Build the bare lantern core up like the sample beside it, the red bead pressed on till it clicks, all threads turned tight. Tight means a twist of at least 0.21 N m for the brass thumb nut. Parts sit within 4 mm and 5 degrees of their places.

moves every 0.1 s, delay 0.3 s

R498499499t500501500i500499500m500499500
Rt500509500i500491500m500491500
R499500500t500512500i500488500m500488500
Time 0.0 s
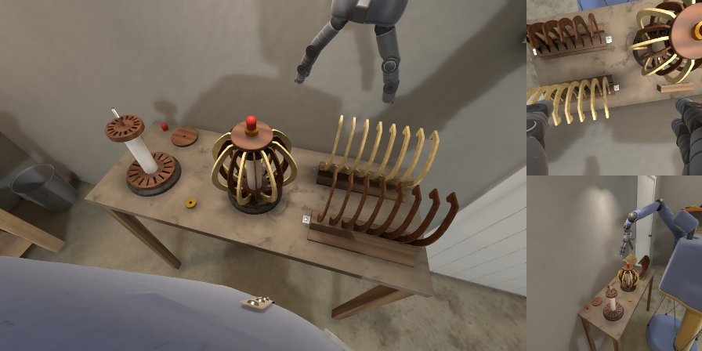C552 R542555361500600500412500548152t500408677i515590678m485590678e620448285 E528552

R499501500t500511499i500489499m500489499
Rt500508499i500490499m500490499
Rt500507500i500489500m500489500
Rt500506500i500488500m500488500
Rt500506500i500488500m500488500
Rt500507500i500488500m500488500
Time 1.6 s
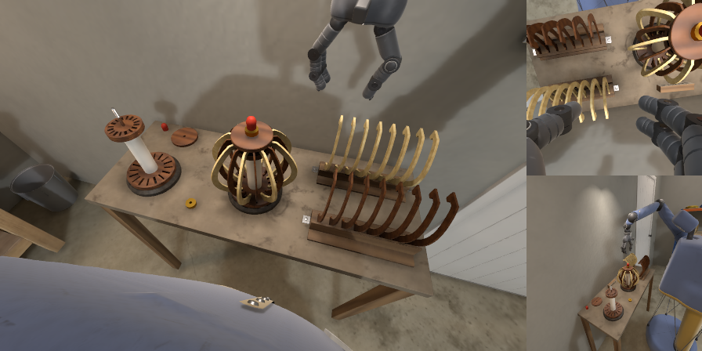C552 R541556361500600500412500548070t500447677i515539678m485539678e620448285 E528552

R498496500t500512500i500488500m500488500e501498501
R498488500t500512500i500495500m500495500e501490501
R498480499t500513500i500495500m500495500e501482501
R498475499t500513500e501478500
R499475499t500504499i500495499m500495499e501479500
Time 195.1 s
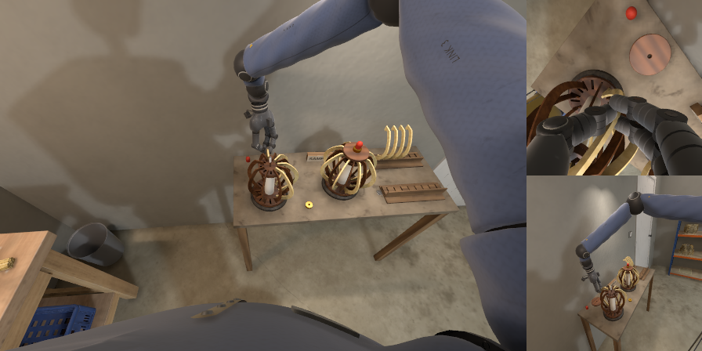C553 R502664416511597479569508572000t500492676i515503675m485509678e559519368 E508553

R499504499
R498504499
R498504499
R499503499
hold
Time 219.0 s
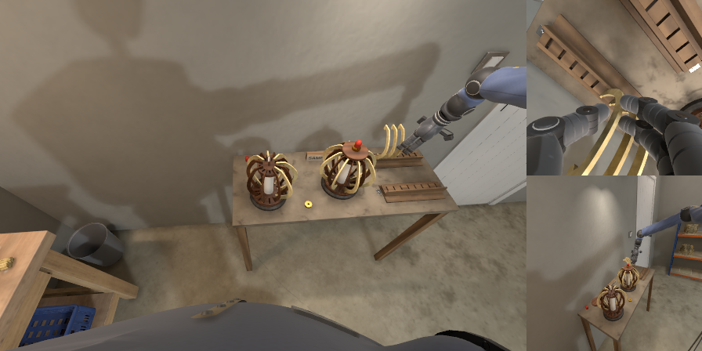C553 R657671427486597522431506428012t500482676i515517678m485517678e673540307 E508553

Rt500504500i500495500m500495500
Rt500504500i500495500m500495500
Rt500504500i500495500m500495500
Rt500504500i500495500m500495500
Rt500504498i500497499m500496498
Rt500515492i500489494m500487493
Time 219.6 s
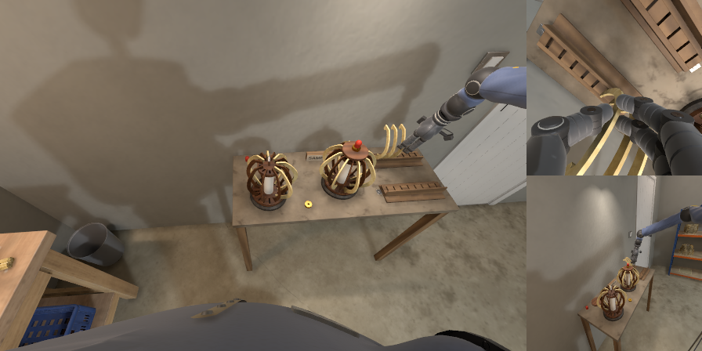C553 R657670427486597522431507428001t500487676i515511678m485511678e673540307 E508553

Rt500525485i500482490m500479489
Rt500526484i500482490m500477488
Rt500525486m500476488
R499495499
R499492499t500523487
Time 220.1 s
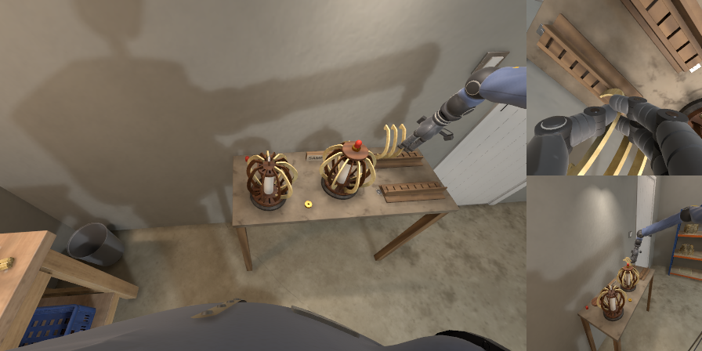C553 R657670427486597522431507428000t500493674i515502674m485509678e673540307 E508553

R499488499
R499485499i500485492m500475487
R499481499
R499480498
R500481498
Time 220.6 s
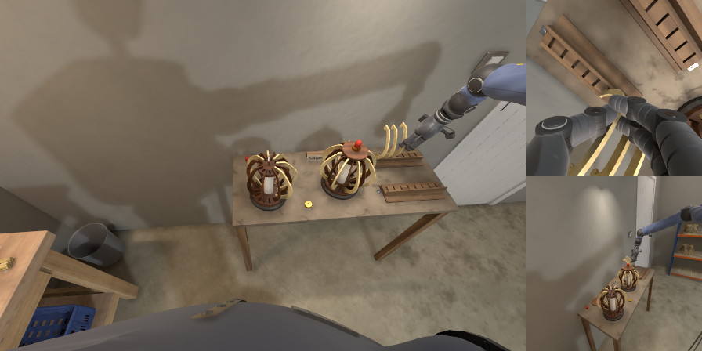C553 R657668427486597522431507428000t500493674i515502674m485509678e673539306 E508553

R500483499
R499488499
R499492499
hold
R499497499
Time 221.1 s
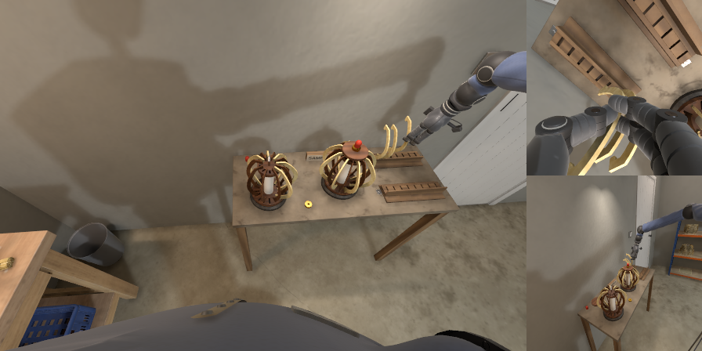C553 R658659427486596523431507428000t500493674i515502674m485509678e674536304 E508553

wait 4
R499497498
hold
hold
hold
R499491495501502500500t500518490i500489494m500479489
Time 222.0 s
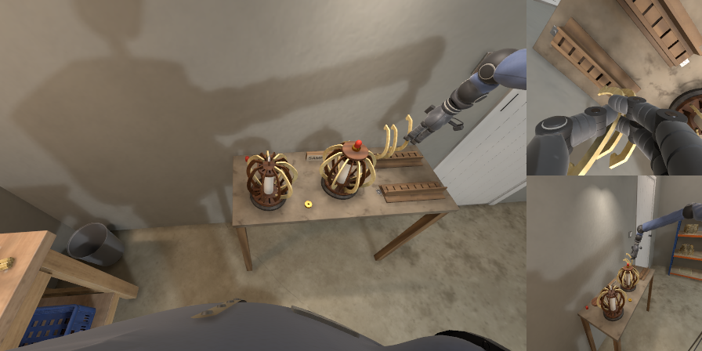C553 R658658426486597522431507428000t500493674i515502674m485509678e675535304 E508553

R499481490501506500500t500515493i500491496m500481491
R497468482500512500500t500513494i500493497m500483492e510489481
R494458476500517500500t500512494i500494497m500484492e511484477
R487450474500520500500t500511495i500494497
R480447473499521500500t500510496i500495498m500485493
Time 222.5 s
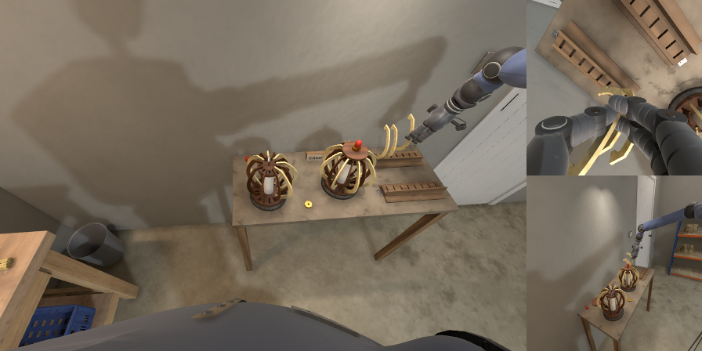C553 R658655424487596524428507431000t500493674i515502674m485509678e676534300 E508553

R469448476499521501500
R459452481499519501500t500509496i500496498e499483496
R451458485498517500500m500486493e494481506
R445462490498514500500e488480517
R440468493498512500500e485482523
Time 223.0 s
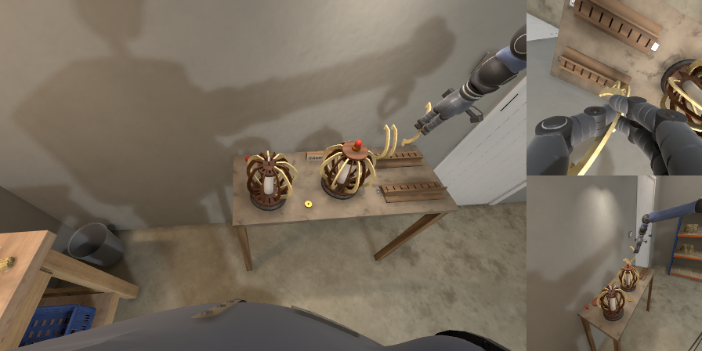C553 R650631412496596527409507460000t500492675i515503675m485509678e682525287 E508553

R438472495499510500500e482484528
R436475496499509500500t500508496e479483531
R435479496499508500500i500496498e475479533
R434481497499507500500e469469534
R434483497499506501500e463460533
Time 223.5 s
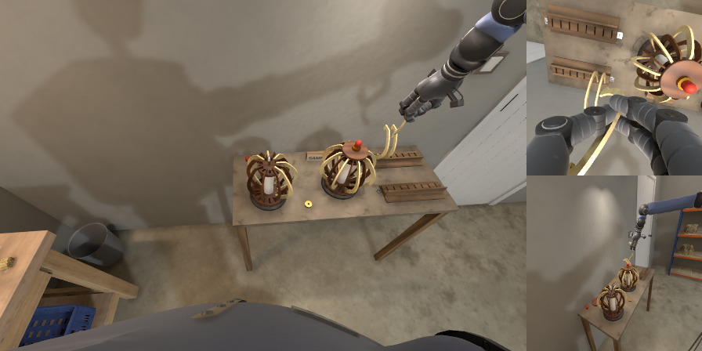C553 R623613407503596527402507484000t500492675i515503675m485509678e677515294 E508553

R434484496499506501500e460460532
R435486494499506500500e461472533
R434489493499506500500e460476532
R435491491499506501500e455470529
R435491489499506501500e454473528
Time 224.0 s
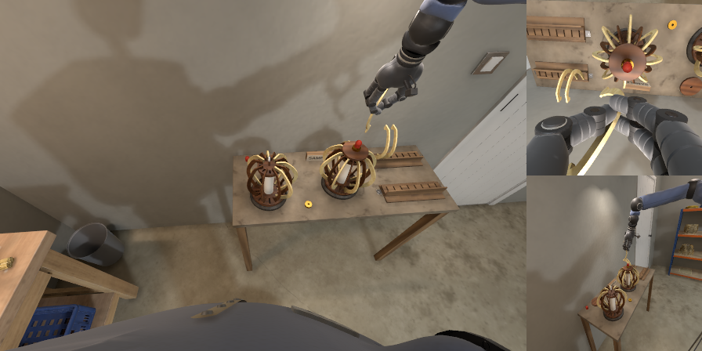C553 R590604406506597525400507497000t500492675i515503675m485509678e660497311 E508553

R435491487499506500500e456483529
R435493486499506500500e456491530
R435495485500507501500e455492528
R436496484500507501500e453493526
R436497483499507501500e451495526
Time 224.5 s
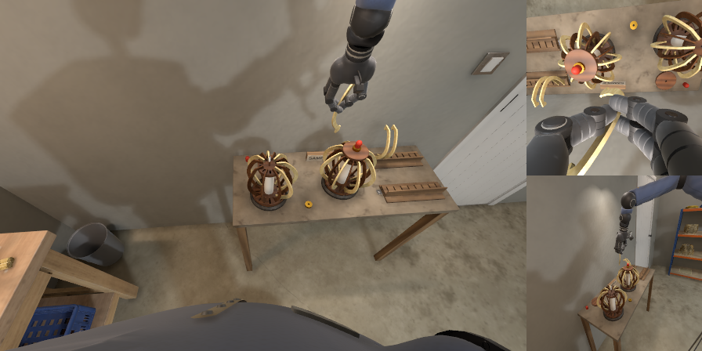C553 R557599401509597523401507508000t500492675i515503675m485509678e636483327 E508553

R436497482499507500500e449496525
R436498482499507500500e447497523
R437502481499507501500e444494518
R438504481500508501500e439485512
R440508481500509500500e438491512
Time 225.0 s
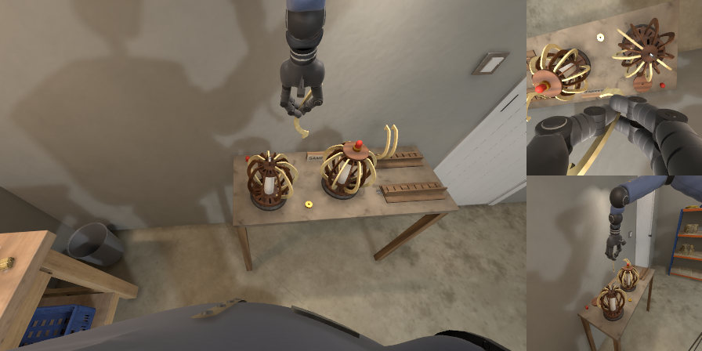C553 R525598394512597521402507521000t500492675i515503675m485509678e610478341 E508553

R440513482500509500500e439502514
R443524484499509501500e437502511
R448531487499510501500e440507511
R457540490500510501500e450524516
R466549493500510501500e461539521
